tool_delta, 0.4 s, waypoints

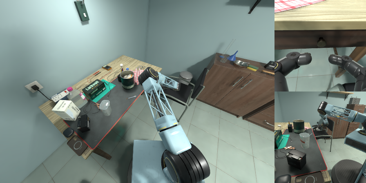R 227 815 848, -68 47 57, 64 0 77, 36, tips 0 -31 158, 30 123 159, 0 28 160, -30 125 157. Base. Head 2 48. Camera 1499, 0 74 67, 100 0 0

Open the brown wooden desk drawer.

R506490511502500499499t500501500i500503498m500500500r500499500 B500500495 E500500
